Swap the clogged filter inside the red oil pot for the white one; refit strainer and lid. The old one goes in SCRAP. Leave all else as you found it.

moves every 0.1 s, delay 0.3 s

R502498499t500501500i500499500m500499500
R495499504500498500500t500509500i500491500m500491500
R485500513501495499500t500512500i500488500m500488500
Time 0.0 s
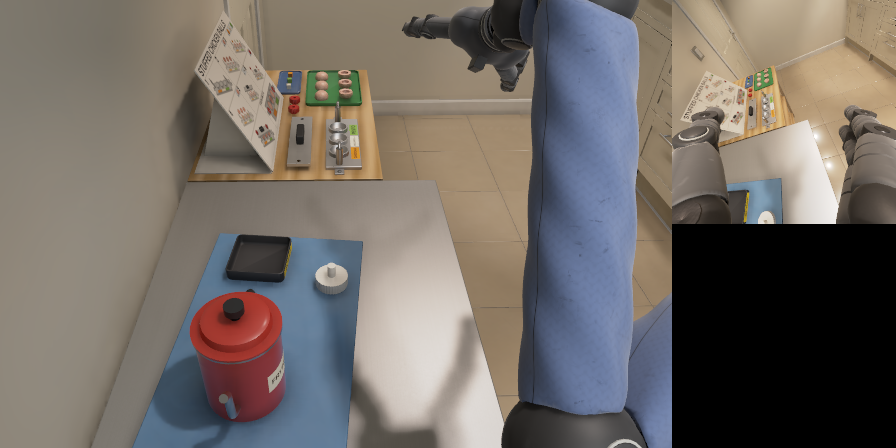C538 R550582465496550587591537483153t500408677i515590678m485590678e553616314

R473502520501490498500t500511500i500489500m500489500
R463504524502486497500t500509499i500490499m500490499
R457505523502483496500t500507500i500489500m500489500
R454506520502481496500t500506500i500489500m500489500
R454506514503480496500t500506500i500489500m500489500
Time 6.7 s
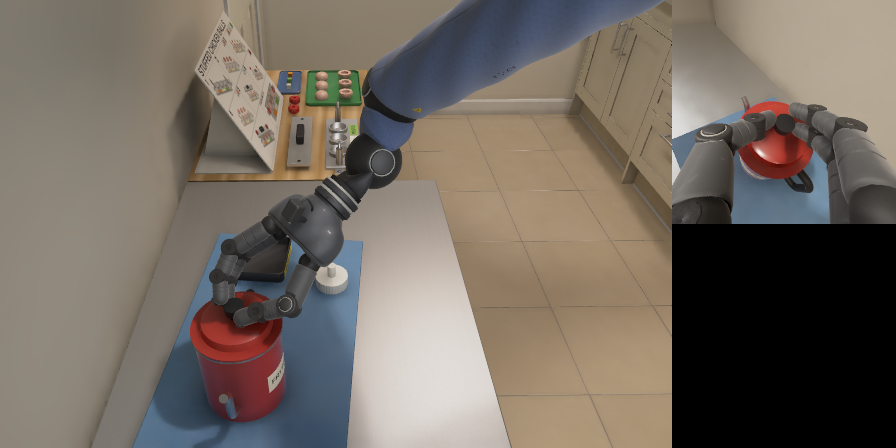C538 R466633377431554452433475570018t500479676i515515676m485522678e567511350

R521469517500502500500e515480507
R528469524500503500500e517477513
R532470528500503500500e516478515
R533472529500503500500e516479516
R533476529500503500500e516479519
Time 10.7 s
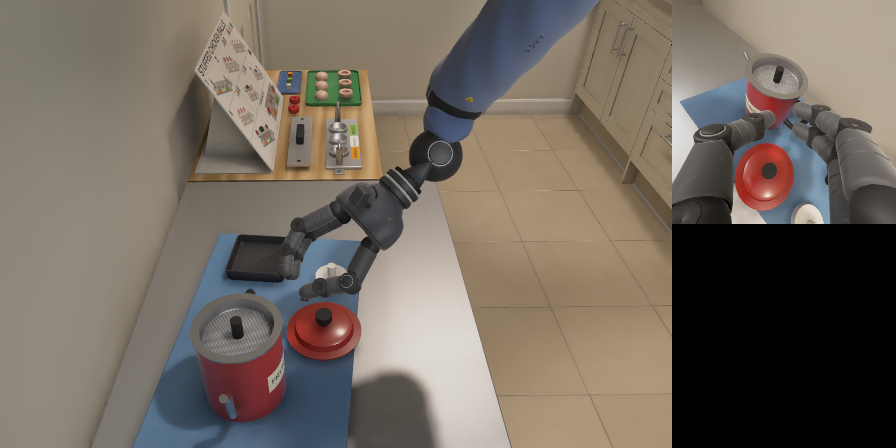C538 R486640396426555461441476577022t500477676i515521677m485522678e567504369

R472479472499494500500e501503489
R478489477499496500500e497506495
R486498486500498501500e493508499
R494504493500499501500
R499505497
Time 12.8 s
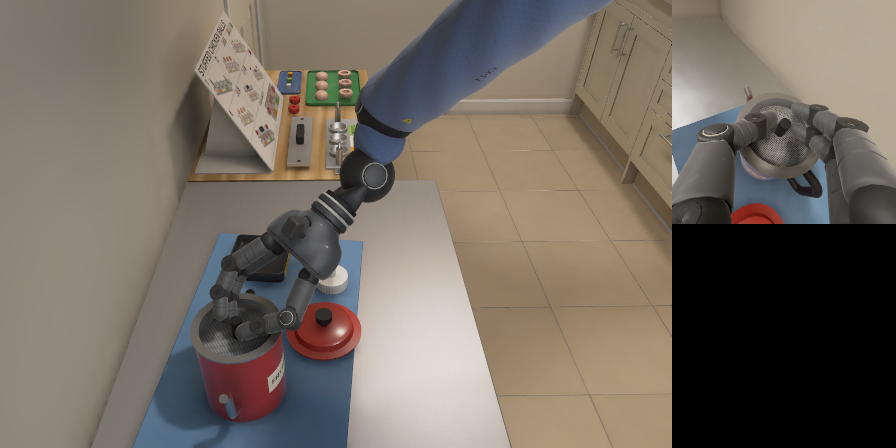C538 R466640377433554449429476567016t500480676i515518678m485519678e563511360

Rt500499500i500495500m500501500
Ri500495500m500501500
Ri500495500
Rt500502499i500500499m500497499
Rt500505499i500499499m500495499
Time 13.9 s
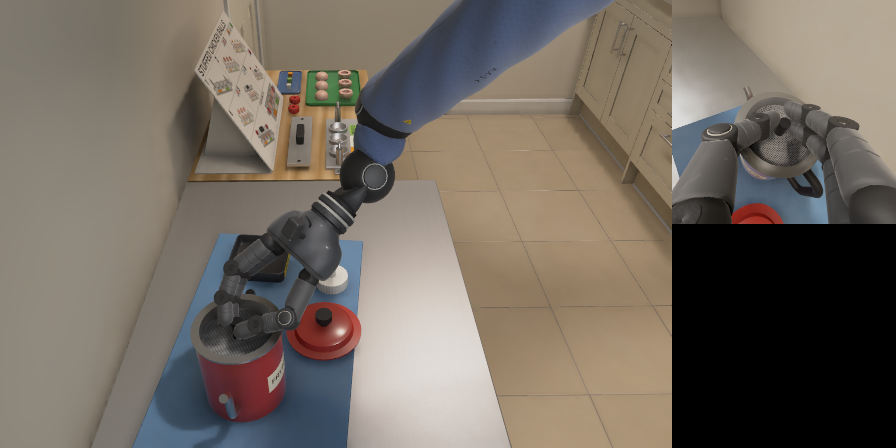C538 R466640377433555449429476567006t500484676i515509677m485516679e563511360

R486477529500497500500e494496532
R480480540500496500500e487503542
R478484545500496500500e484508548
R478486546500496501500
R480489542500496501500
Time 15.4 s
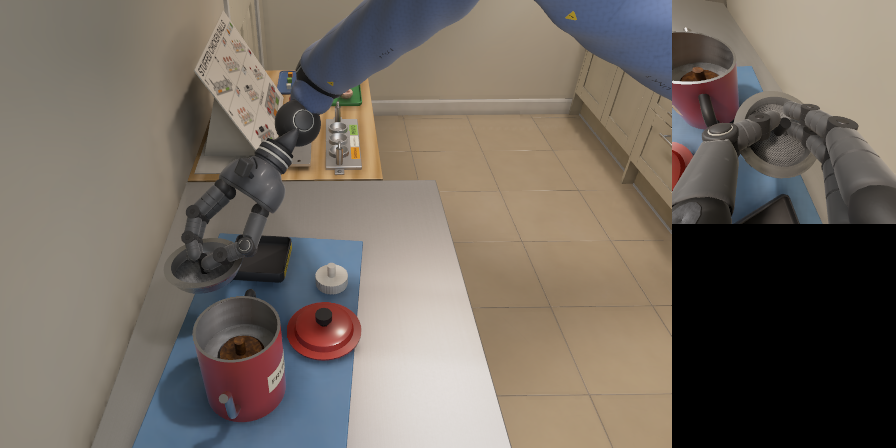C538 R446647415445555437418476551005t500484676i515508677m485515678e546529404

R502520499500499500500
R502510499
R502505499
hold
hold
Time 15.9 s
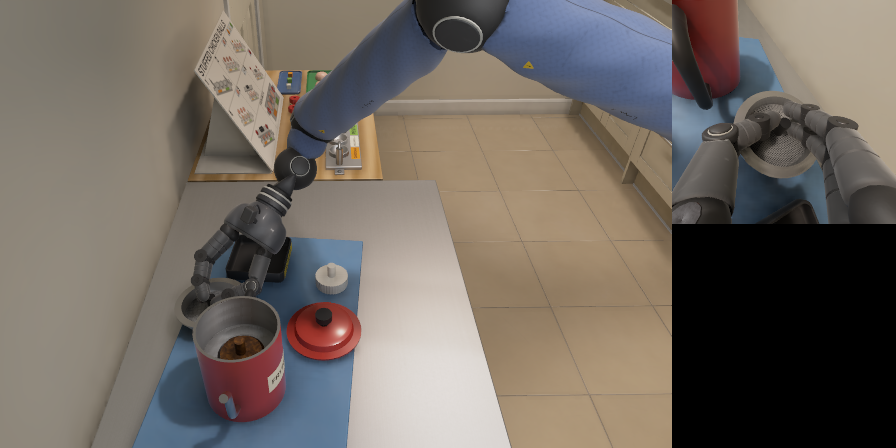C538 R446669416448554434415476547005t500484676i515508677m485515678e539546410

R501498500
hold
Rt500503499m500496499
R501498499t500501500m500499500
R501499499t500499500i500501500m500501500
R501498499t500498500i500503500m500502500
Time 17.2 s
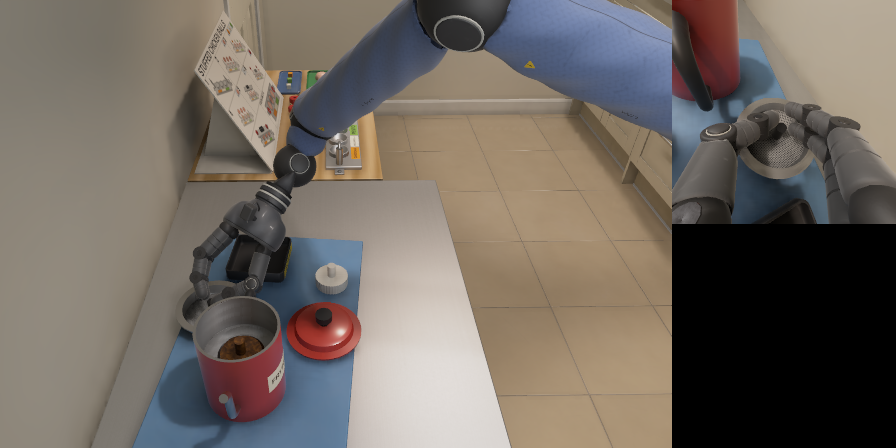C538 R446665416448555435415476547009t500482677i515510677m485517678e540543408

R503462492509510486500e516475455
R504465489509510487500e516480457
R507469484509509487500
R509473479509509486500
R511479474509510486500
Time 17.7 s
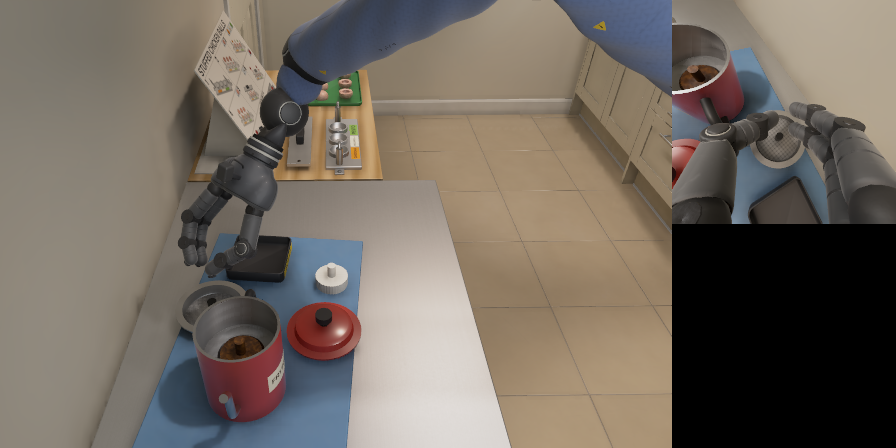C538 R447644413453574452420487558013t500482677i515516678m485517678e550523385

R513486471509510486500
R514491469509509486500e511501461
R514492468509509486500
R515493468508509486500
R515493466508509487500
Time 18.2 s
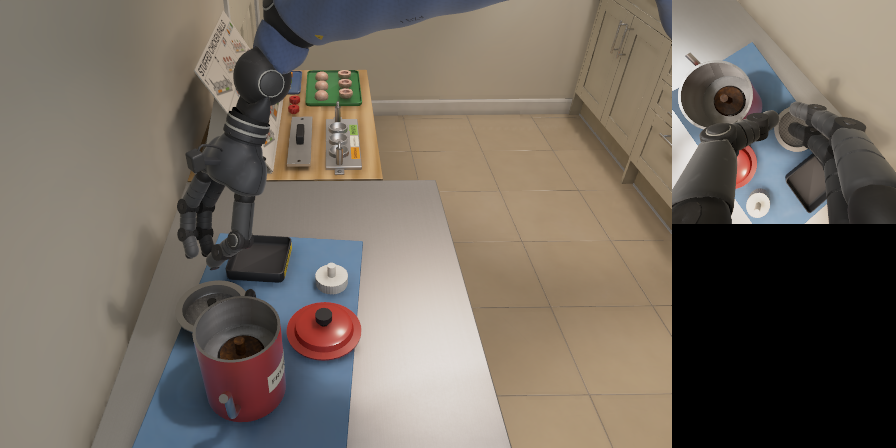C538 R452632403467590472430496571013t500482677i515516678m485517678e560516359

R515494465509509487500
R516497465508509487500e504506482
R514502470507507489500e500506490
R511505478505505491500e496508495
R506507488502503495500
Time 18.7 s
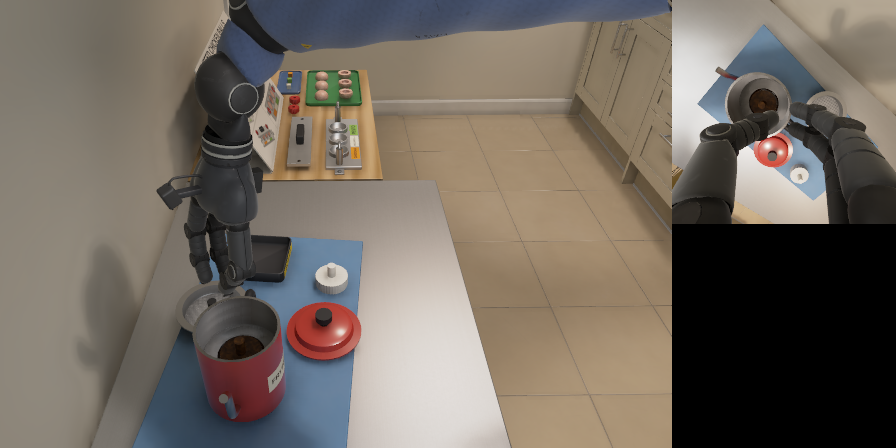C538 R460629386487599492443500582013t500482677i515516678m485517678e567517340

R503507496501501498500
R502505499
R502501498500500500500
R502499498
hold
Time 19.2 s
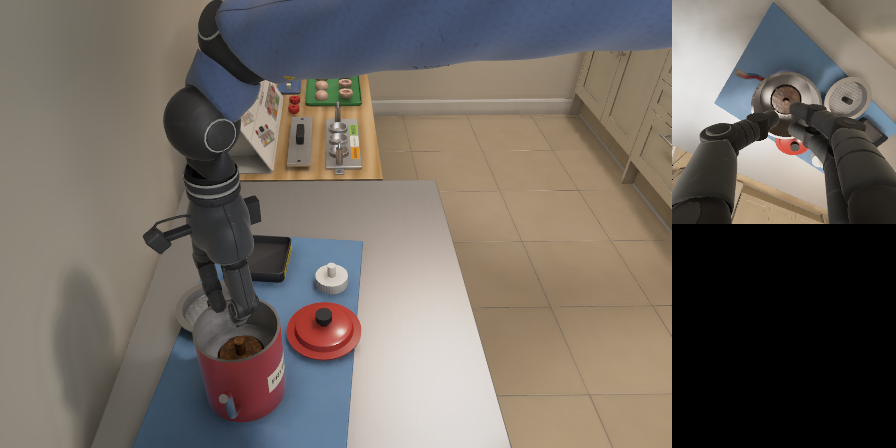C538 R465633376500600500450500587013t500482677i515516678m485517678e567519335

hold
hold
R501508500
R501517501
R501525501
R501528500
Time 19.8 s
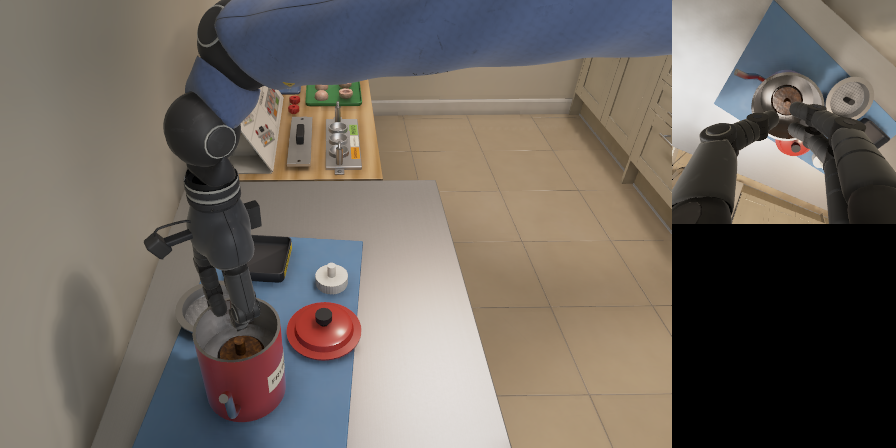C538 R465634376500600500450500587013t500482677i515516678m485517678e567519334

R501524499
R502517500e492511502
R502510500
R502505500
R501502499
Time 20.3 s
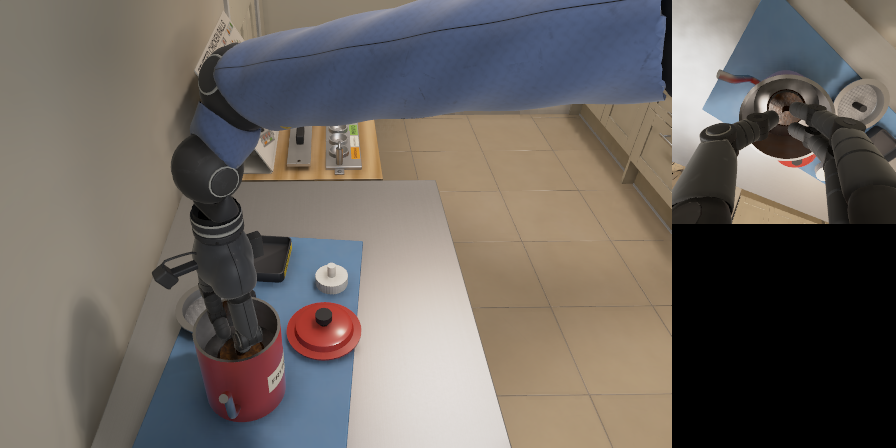C538 R465646376500600500450500587013t500482677i515516678m485517678e563527332

hold
hold
Rt500504500i500496500m500495500
Rt500505500i500495500m500494500
Ri500495500
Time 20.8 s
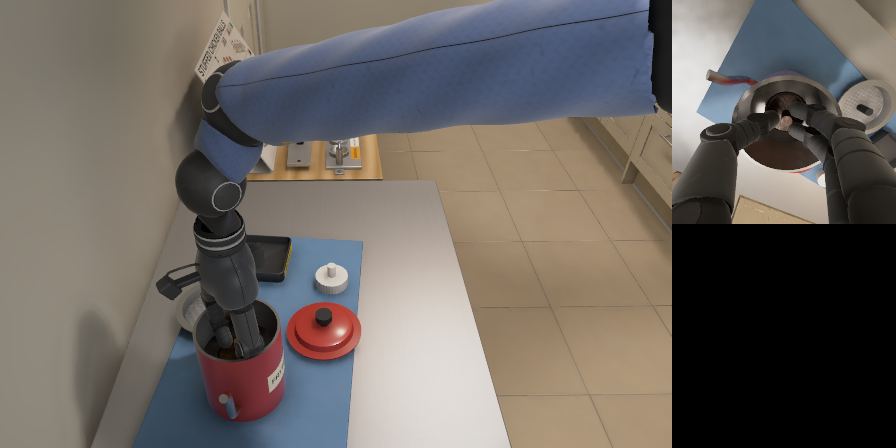C538 R465650376500600500450500587012t500482677i515516678m485517678e562528332

Rt500505500i500495500
Rt500499500i500495500m500499499
Rt500501499i500499499m500497498
Rt500502499m500496498
Rt500504499m500496499
hold
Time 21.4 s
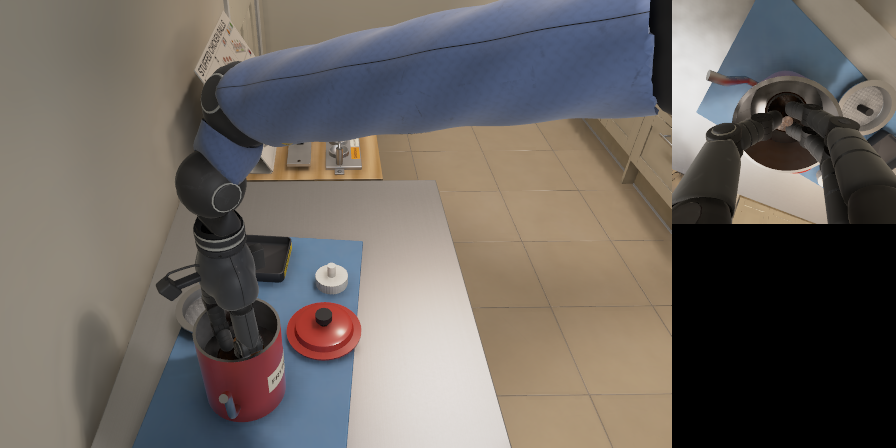C538 R465651376500600500450500587003t500487677i515510678m485513679e563528332

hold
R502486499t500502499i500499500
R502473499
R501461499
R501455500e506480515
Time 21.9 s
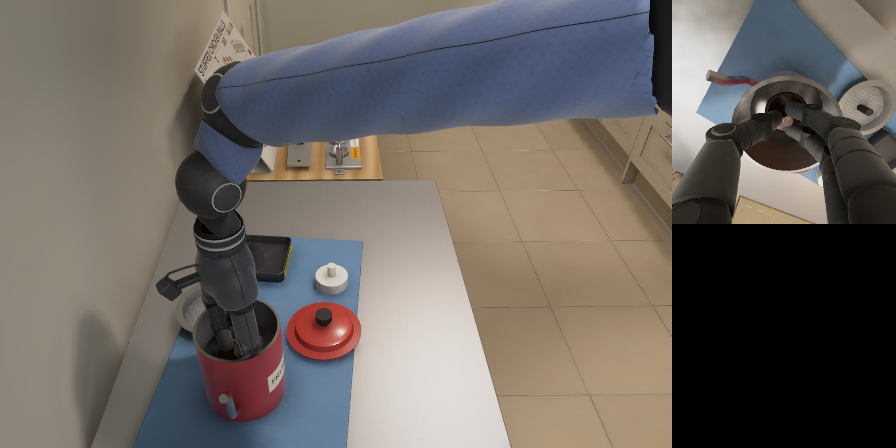C538 R465651376500600500450500587003t500487677i515511677m485513679e563528332

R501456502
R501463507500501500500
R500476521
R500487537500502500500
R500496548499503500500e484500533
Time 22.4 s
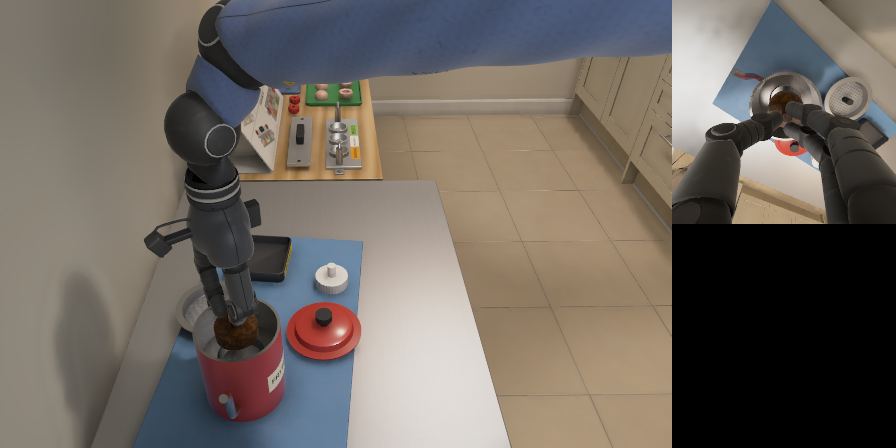C538 R465631377500600500450500587000t500488676i515510678m485510678e568518335

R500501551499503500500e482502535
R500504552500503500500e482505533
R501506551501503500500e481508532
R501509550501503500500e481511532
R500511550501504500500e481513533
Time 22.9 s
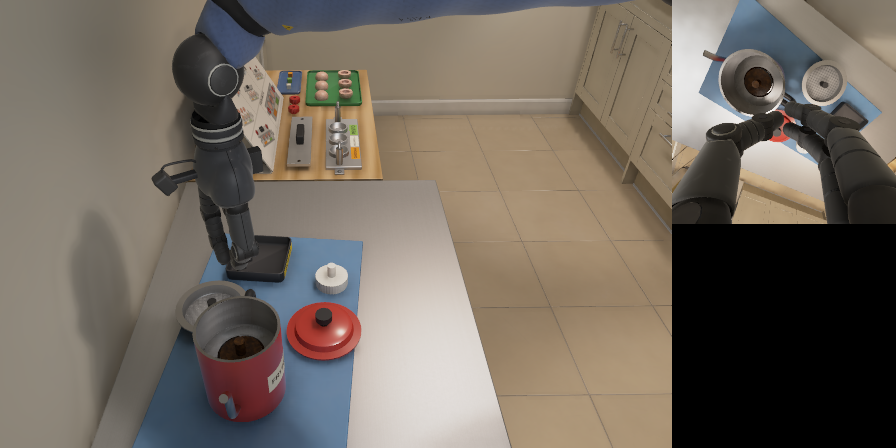C538 R464626397500600499454501589000t500488676i515510678m485509678e564515348

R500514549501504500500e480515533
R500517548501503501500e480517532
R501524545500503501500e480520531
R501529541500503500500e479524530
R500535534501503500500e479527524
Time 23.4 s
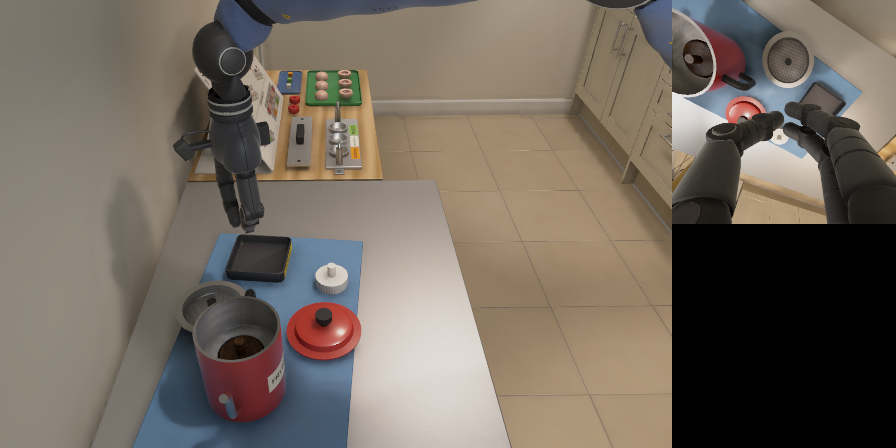C538 R463632425501600500460500592000t500488676i515510678m485509678e556519364

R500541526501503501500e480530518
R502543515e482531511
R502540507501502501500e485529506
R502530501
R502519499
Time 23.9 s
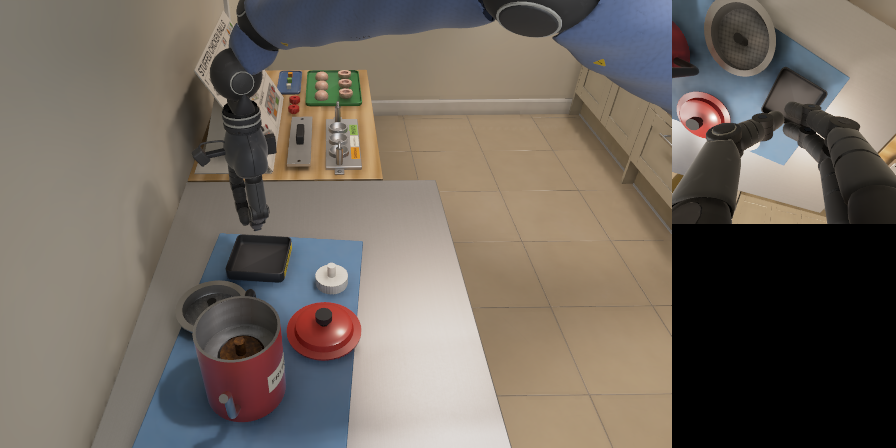C538 R462648445501600500464501593000t500488676i515510678m485509678e546530377

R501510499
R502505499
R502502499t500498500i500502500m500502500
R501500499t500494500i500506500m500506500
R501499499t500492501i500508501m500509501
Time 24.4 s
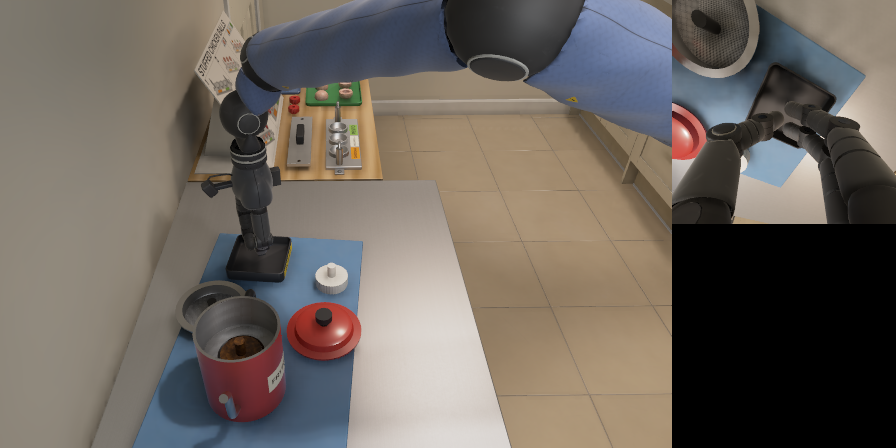C538 R462666448500600500467500594000t500488676i515510678m485509678e542539377

R501499499
hold
Ri500502500m500502500
R502498500t500499500
hold
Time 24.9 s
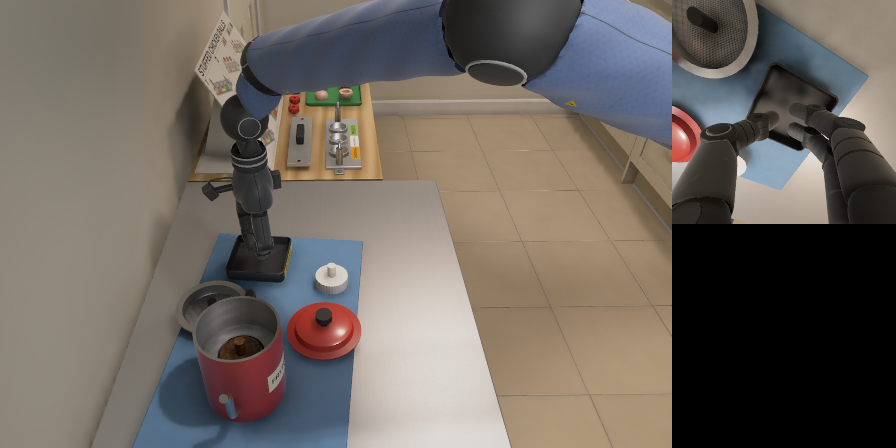C538 R462667448500600500467500594012t500482677i515516678m485517678e541540376

hold
R501498499
R501492499t500502499i500498499m500498499
R501481499t500505498i500496498m500496498
R502469495500499500500t500502500i500499500m500498500
R502460488500498500500t500503499i500498499m500497499e509481502
R502458478500498500500t500505498i500496499m500496499e512478495
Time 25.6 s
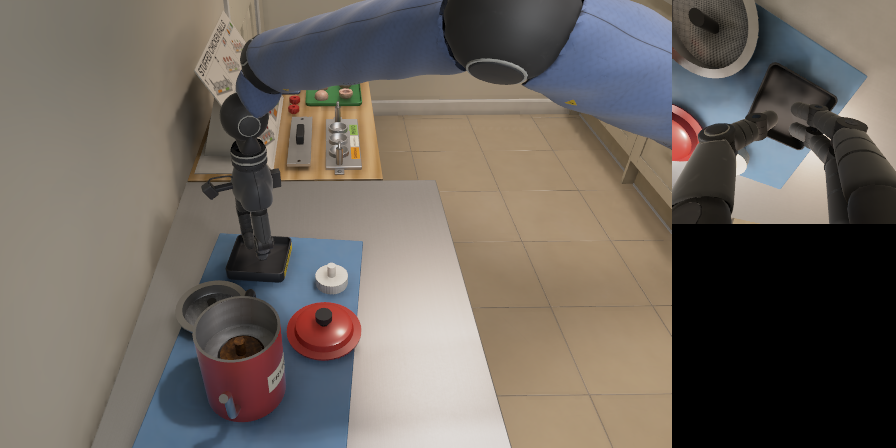C538 R462665448500600500467500594015t500481676i515518678m485518678e541540376

R503462467500497500500t500499501i500501501m500501501
R502469458500497499500m500502501
R502474454500497499500t500496502
R502478453500497500500e511489478
R502480452500497500500e512489479
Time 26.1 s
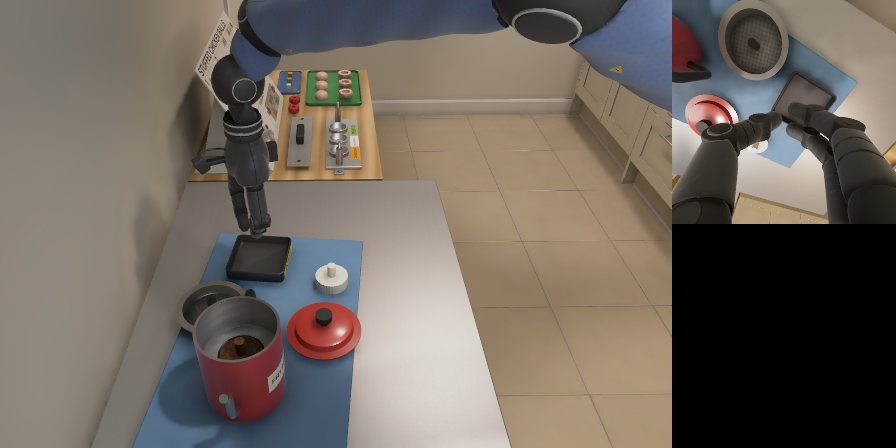C538 R463646436499600500463500593008t500485675i515515677m485515677e548528370

R503482451499496500500
R503484450499496500500
R503484450500497500500
R503486450500497499500e511496481
R503488450499497499500e510496485
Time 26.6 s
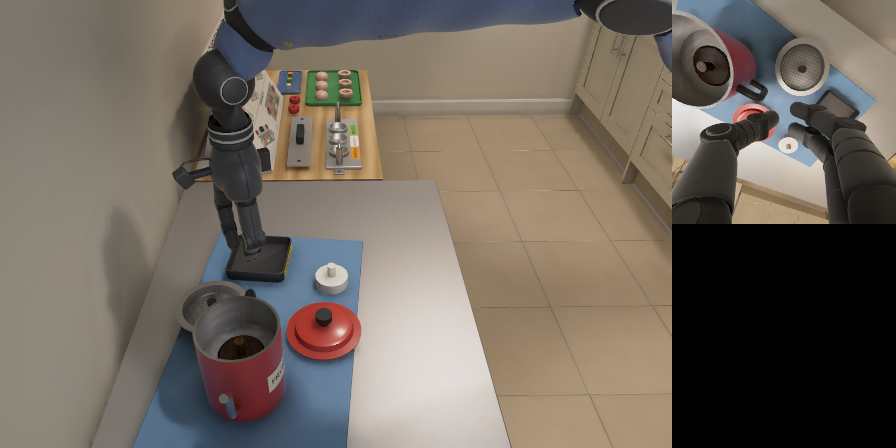C538 R464637413500600500458500591012t500482677i515517678m485516678e557521354

R503489451499497500500e509498484
R503494457500497500500e507501485
R502500466
R501505479
R501507492
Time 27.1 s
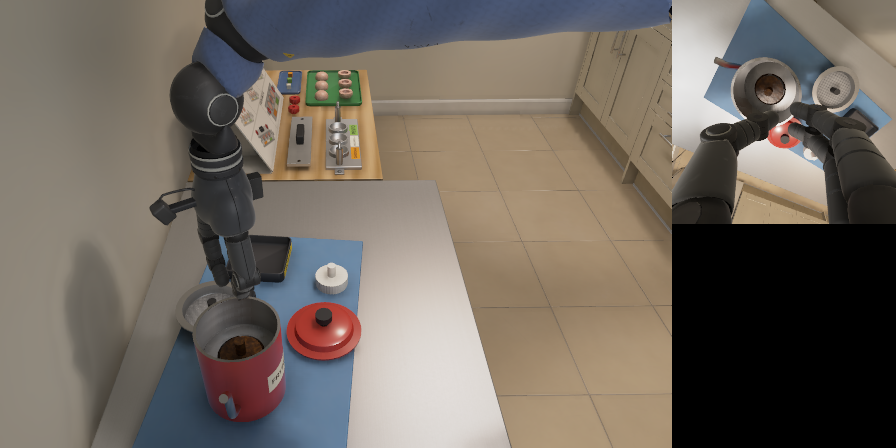C538 R465630384500600500452500588012t500482677i515517678m485516678e566517340

R502506499
R502503500
hold
hold
hold
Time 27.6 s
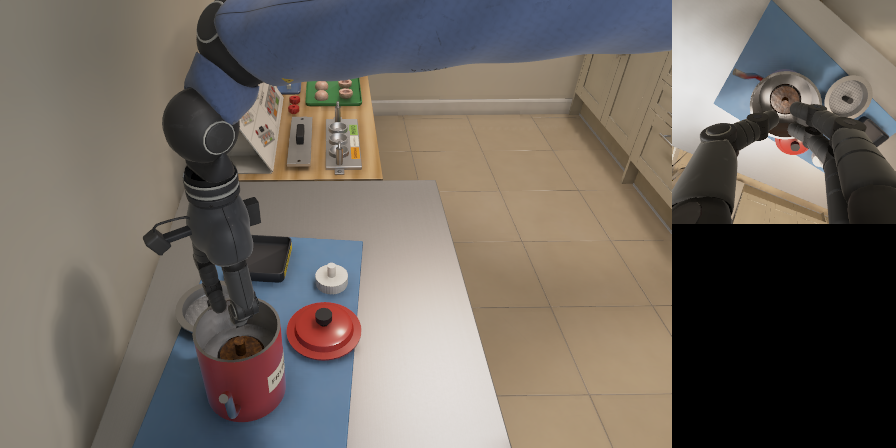C538 R465633377500600500451500587012t500482677i515517678m485516678e567519335

hold
R501508499
R501519498
R501526498
R501528499
R502524500e490514500
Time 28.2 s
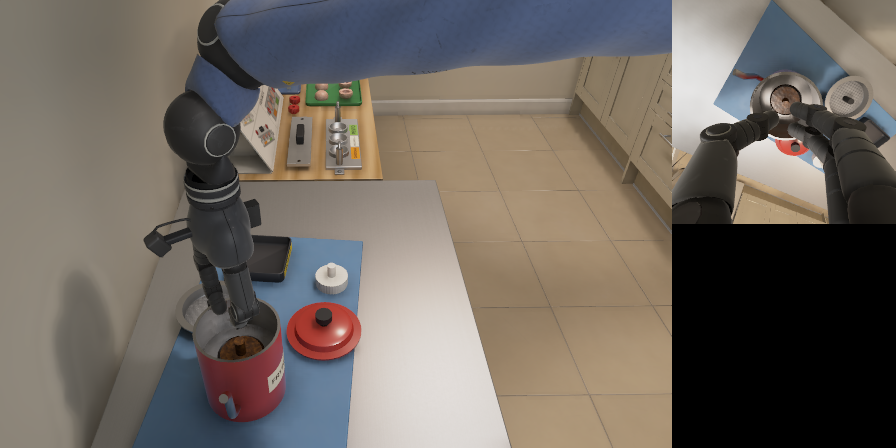C538 R465635376500600500451500587012t500482677i515517678m485516678e567520335

R503518500
R502510500
R501505499
R501501499
hold
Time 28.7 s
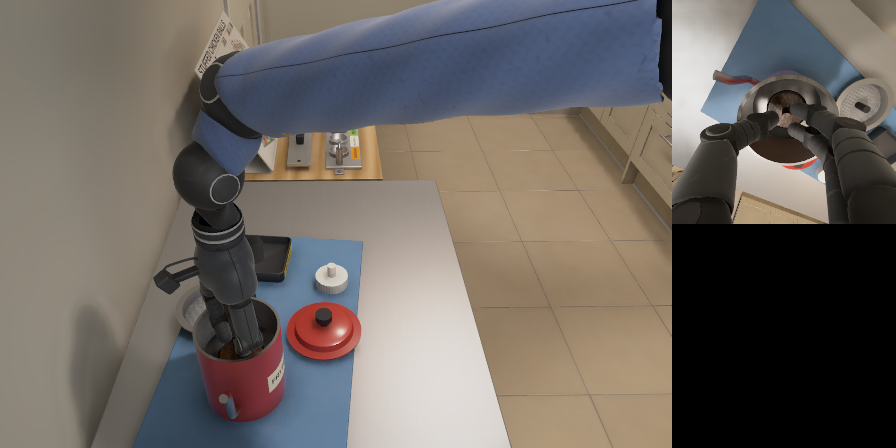C538 R465649376501600500451500587012t500482677i515517678m485516678e563527332

Rt500505500i500495500m500495500
hold
Ri500494500
Rt500505500i500494500m500495500
Rt500499500i500494500m500500499
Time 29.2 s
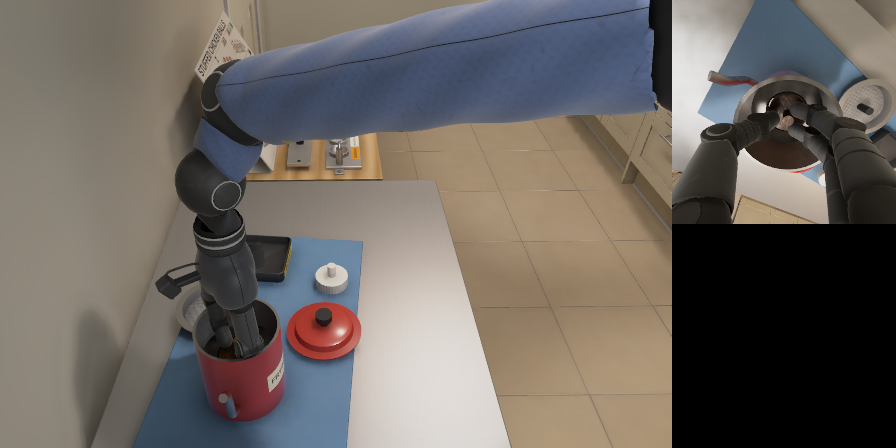C538 R465650376500600500451500587011t500483676i515517678m485516678e563528332

Rt500502499i500498499m500498499
Rt500504498i500498498m500497498
Rt500504498i500500498m500498499
Ri500499499m500497500
Rt500503499
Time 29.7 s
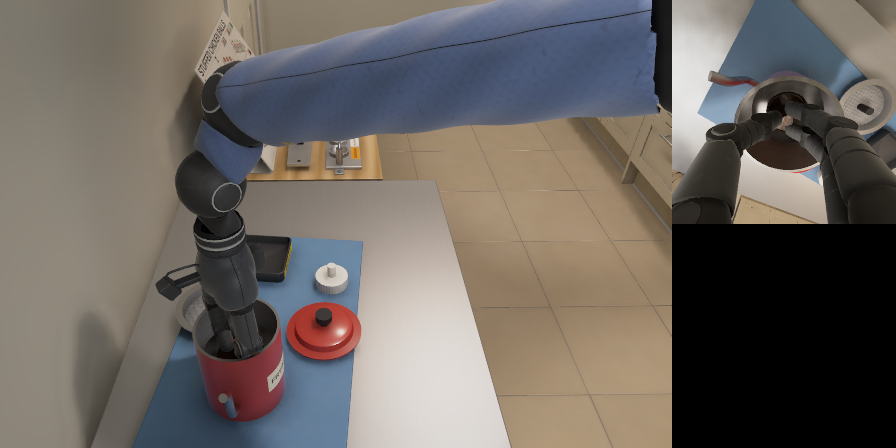C538 R465650376500600500451500587003t500486677i515510679m485512678e563528332

Ri500497499
Rm500497499
hold
Rt500502500i500499500m500499500
R501500500t500500499i500501500m500501500
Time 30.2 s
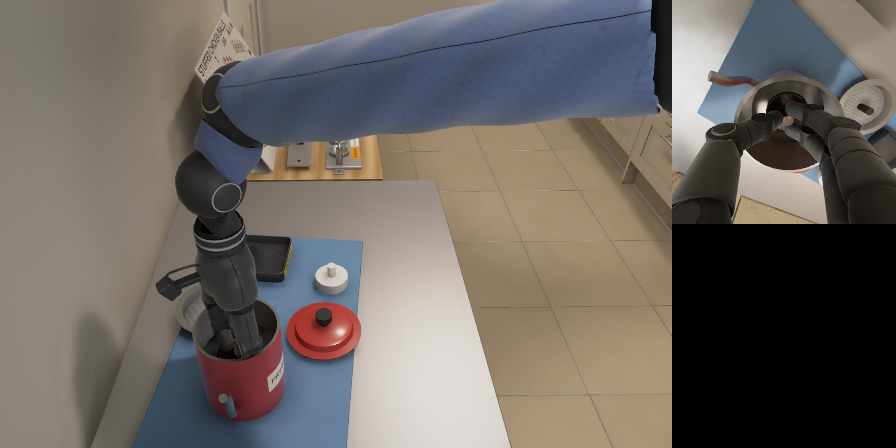C538 R465650376500600500451500587002t500488676i515511678m485512678e563528332

Rt500499500i500502500m500502500
R501501500t500497500i500503500m500503500
R501501500t500499500i500496500m500499499
Rm500499500
R502500499m500499500
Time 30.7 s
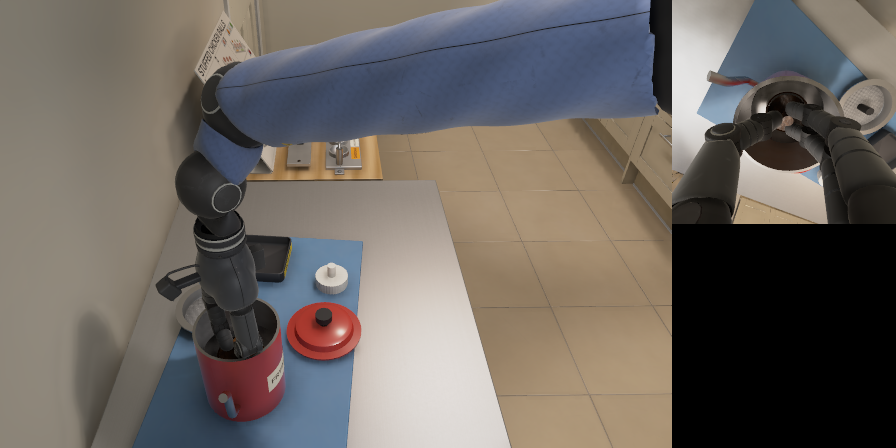C538 R465651376500600500451500587004t500487676i515512678m485513678e562528332

Rt500501500i500500499m500499500
Rt500504499i500498499m500497499
hold
Ri500496499
Rm500496498
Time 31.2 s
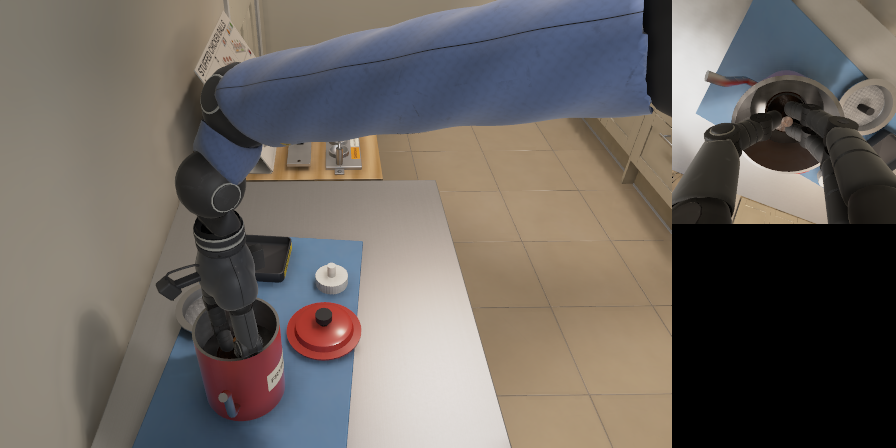C538 R464651377500600500451500587003t500486676i515510678m485513678e562529333

hold
hold
R502493498
R502485498
R501473499
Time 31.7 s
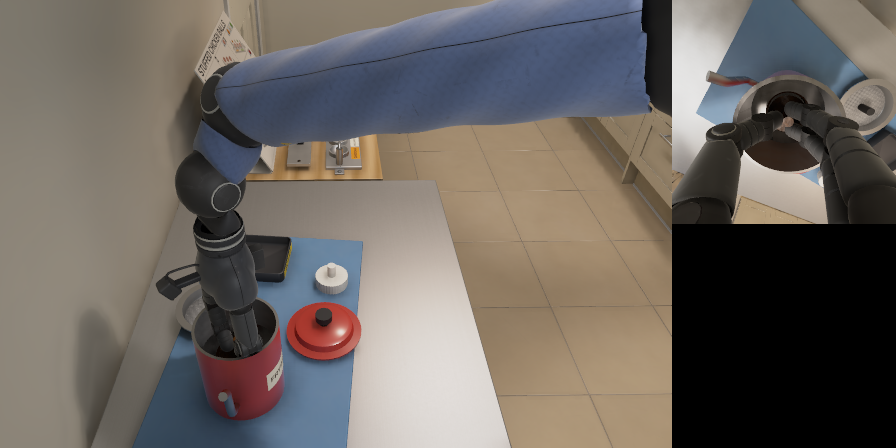C538 R464651377501600500451501587000t500488676i515510678m485512678e562528333

R501465499
R501463499e505484512
R502466500
R501474500
R501484499
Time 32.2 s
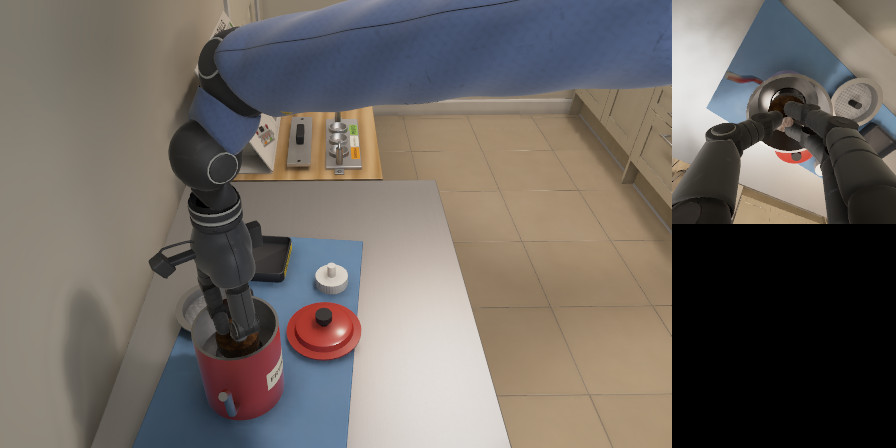C538 R465640376500600500451500587001t500487676i515509678m485512678e565524333

R501492498
hold
hold
hold
R501487502
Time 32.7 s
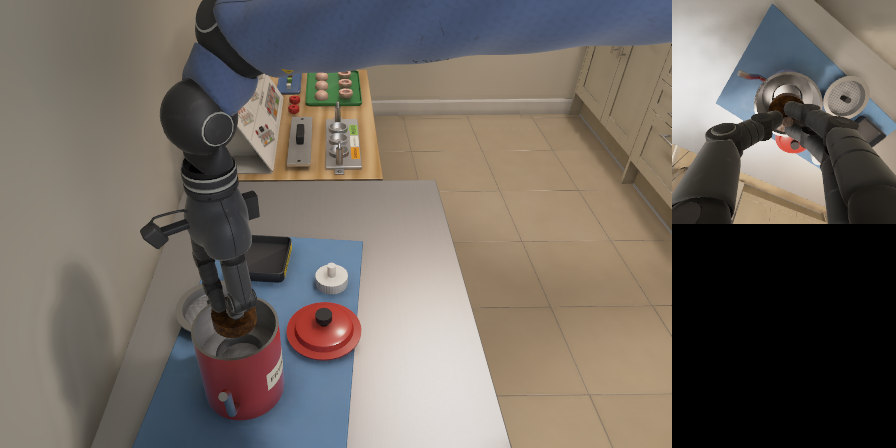C538 R465630376500600500451500587001t500487676i515509678m485512678e568518336

R501478507
R501479522500501500500
R501487538500502500500e489496528
R500496548500503500500e485499532
R500504551500503500500e482504531
R500509550500503500500
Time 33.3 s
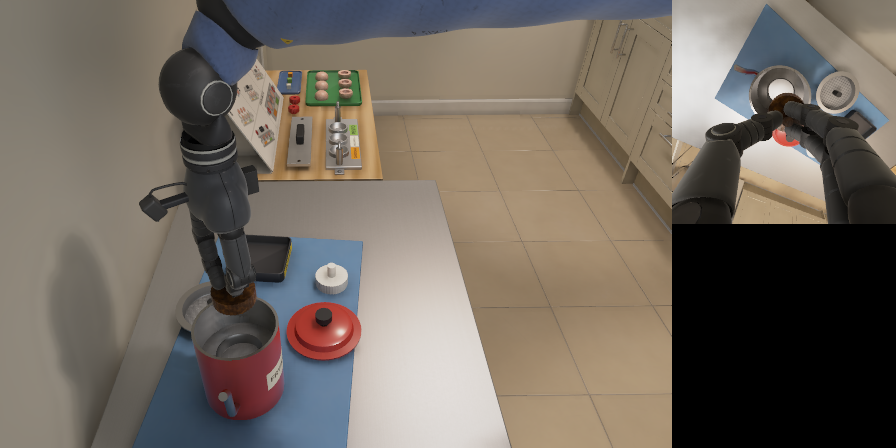C538 R464624383500600500452500588001t500487676i515509678m485512678e568515339

R500509549500503501500
R501511549500503501500
R501513549501503500500e481513532
R501517548501503500500e481514533
R501519547501503500500
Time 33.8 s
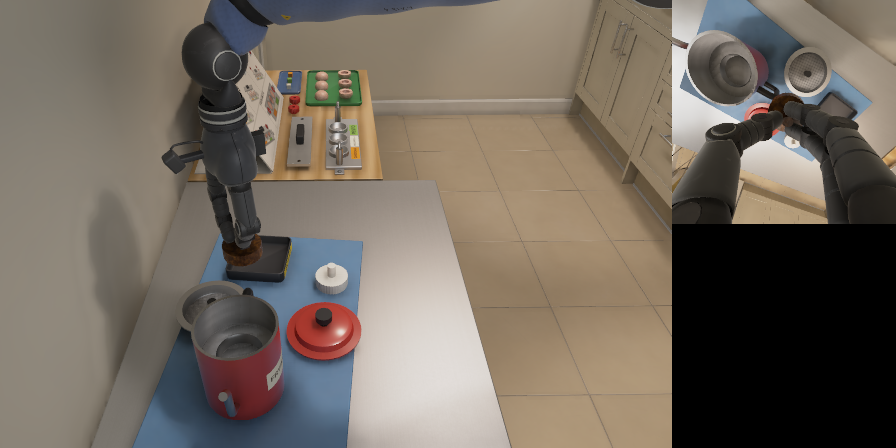C538 R463628411500600499457501590001t500487676i515509678m485512678e561516354

R501524544501504500500
R500528540501503501500
R501534535500503501500
R501539527500503501500e481528522
R501542517e483528514
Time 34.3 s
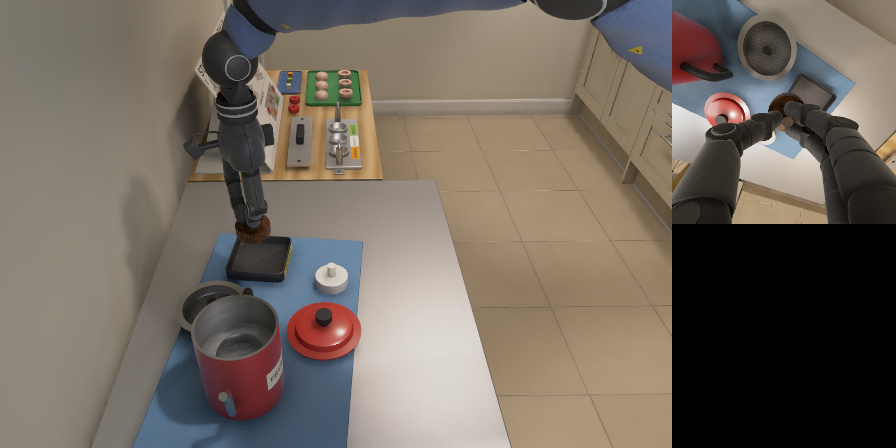C538 R463640436501600500463501593001t500487676i515509678m485512678e552523370

R501539507501501500500e485528507
R502530502e488523504
R502519499
R502509499
R502504499500500501500t500503499i500498499m500497500
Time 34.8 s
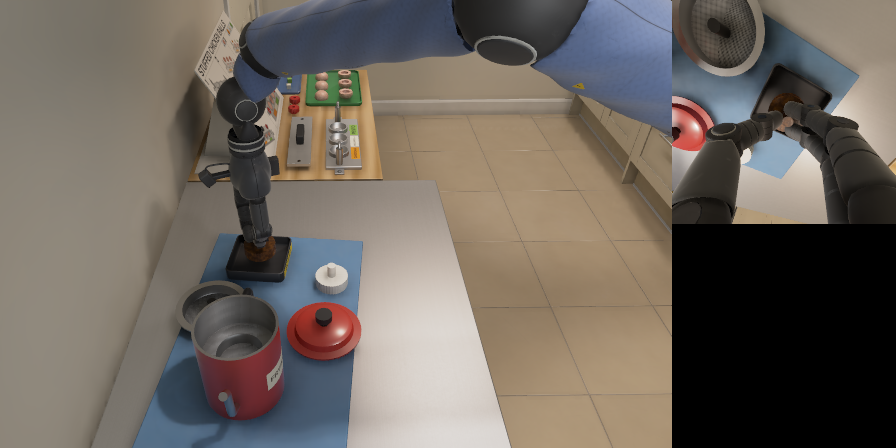C538 R462660447501600500466501594001t500487676i515509678m485512678e543536377

R501501499t500501499i500501499m500499500
R501500499t500496500i500506500m500503500
R501500499t500493500i500509500m500506500
Rt500493501m500506500
Ri500506500m500506500
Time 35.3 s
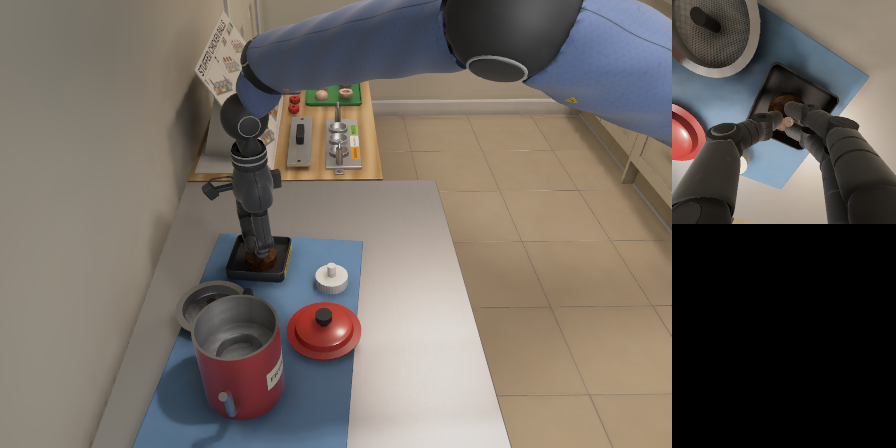C538 R462667447500600500466500594002t500487676i515510678m485512678e541539377

Rt500498500i500502500m500502500
hold
hold
R502486499
R504474498
R515468494
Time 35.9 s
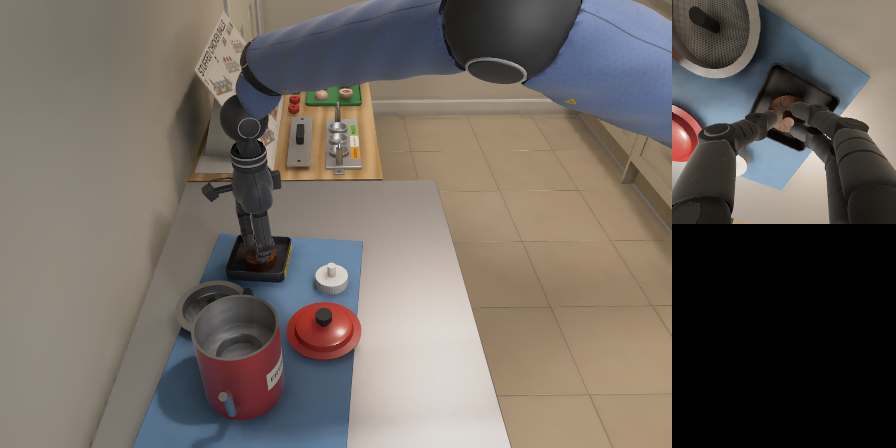C538 R462667447500600500466500594016t500480677i515519678m485519678e541540377

R528469490
R539473484e516479475
R546479481e518480470
R550484480e518485467
R549489480500499499500e516490468
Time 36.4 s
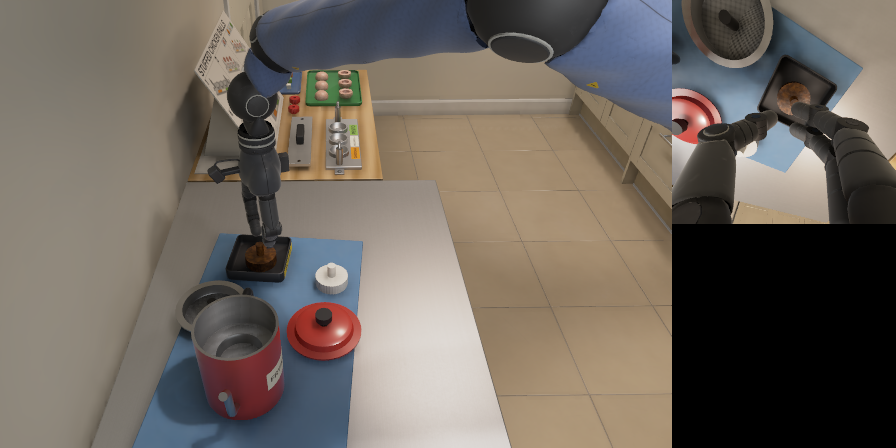C538 R468656445500600500466500594016t500480676i515519678m485519678e546532371

R541497484e511496474
R531504488e504501483
R518509494e498506493
R506509497e495508500
R502506499e494507504
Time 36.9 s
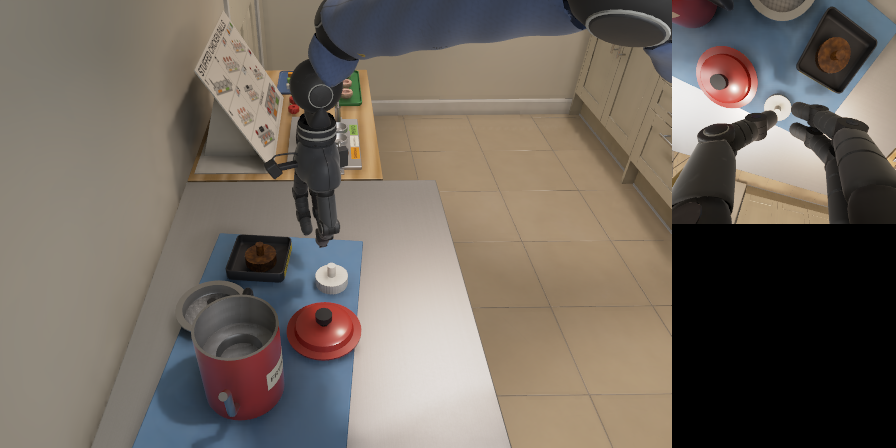C538 R493649435499600500465500594016t500480676i515519678m485519678e557523352

R502502500e496504504
R502499499
hold
hold
hold
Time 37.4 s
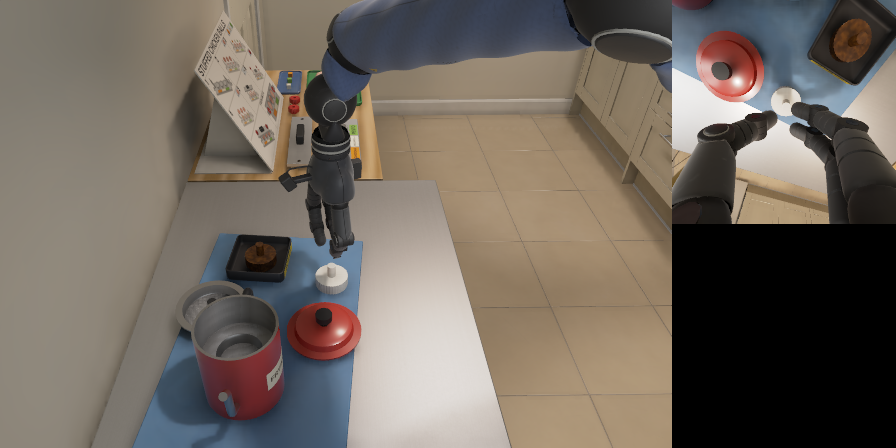C538 R497653434500600500465500594016t500480676i515519678m485519678e557524349

R501512499
R500524499
R500529499
R501526499
R502517499e491512503
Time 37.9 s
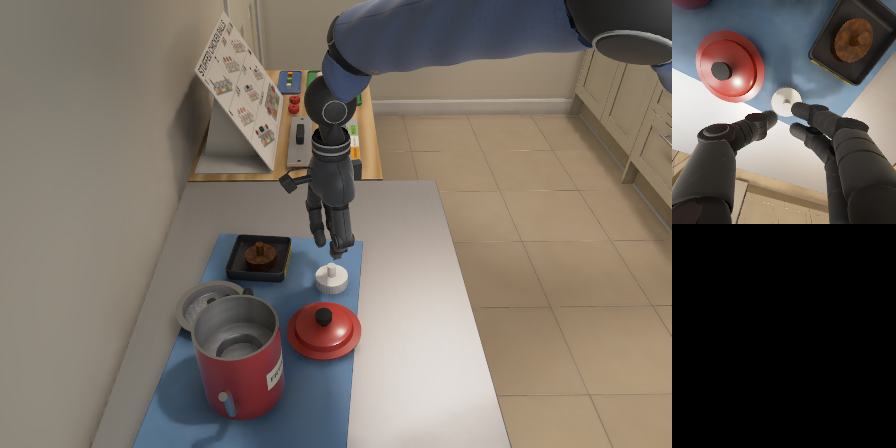C538 R497655434500600500465500594016t500480676i515519678m485519678e556526349

R502508499e494507504
R502502499e496505504
Re497504503
hold
Rt500504500i500496500m500496500
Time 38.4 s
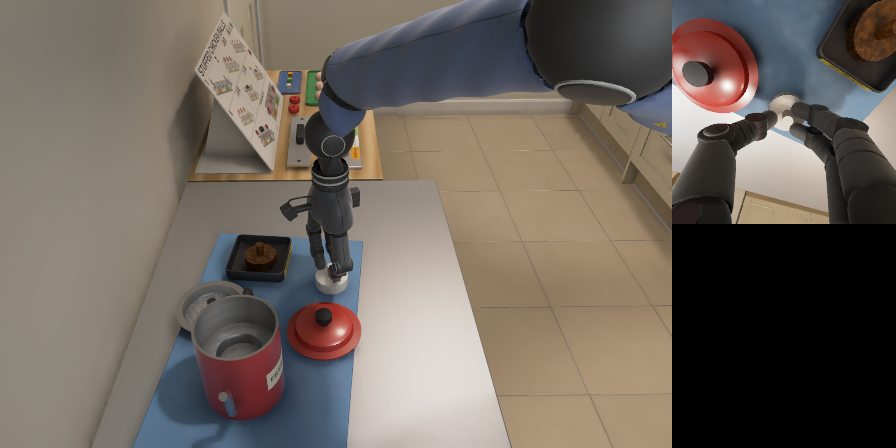C538 R496667434501600500465500594016t500480676i515519678m485519678e552533349

Rt500505500m500495500
Ri500495500m500495500
Rt500505500i500495500m500495500
Rt500505500i500495500m500495500
Ri500495500m500495500
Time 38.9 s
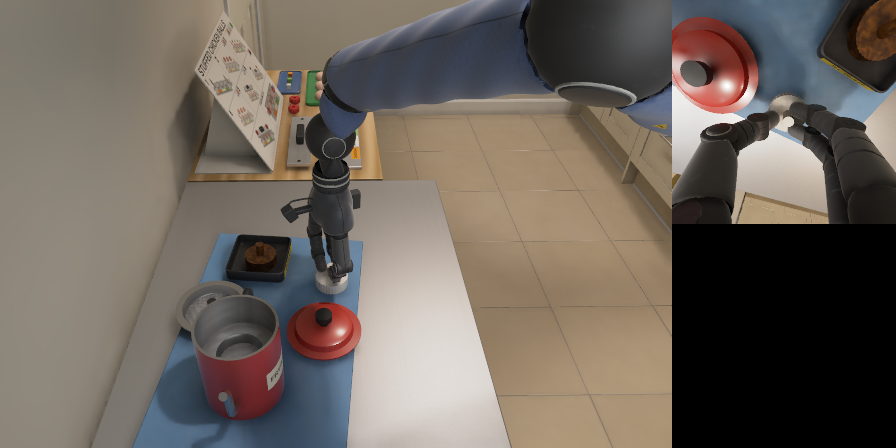C538 R497668433500600500465500594010t500483676i515516678m485515678e551533349

Rt500499500i500495500m500499500
Rt500501499i500499499m500498499
Rt500505498i500498498m500496498
hold
Ri500498499m500497499
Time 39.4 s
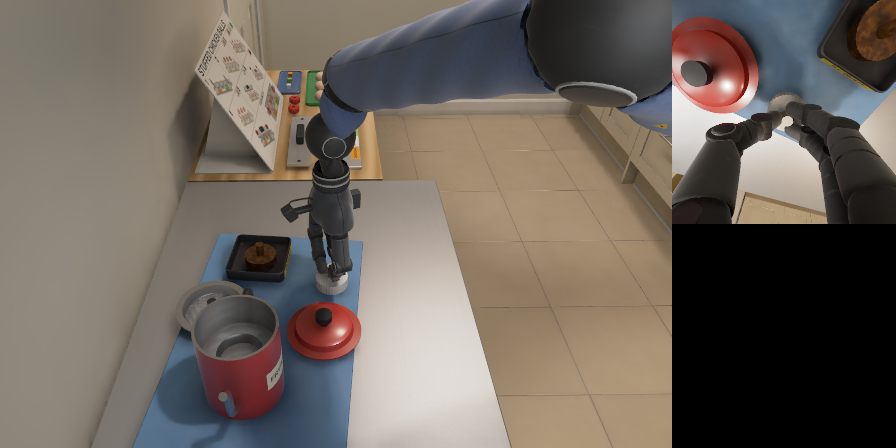C538 R497668433500600500465500594003t500486677i515511679m485512679e552533349

hold
hold
R501486499
R500472498500499500500
R497460492500498500500
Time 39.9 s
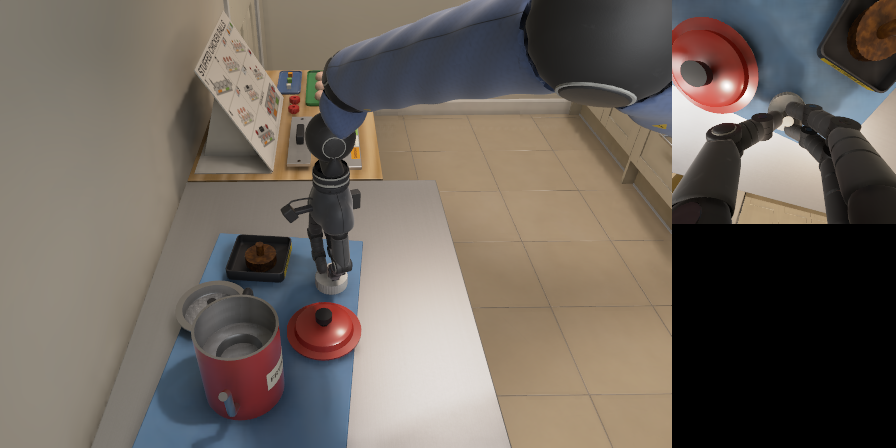C538 R497668433500600500465500594001t500488676i515511678m485511678e552533349

R494454486500498500500e515478497
R489453479500498500500e517477496
R486456473500498500500e516481494
R483462468500497500500e514485493
R480466465500497500500e512488495
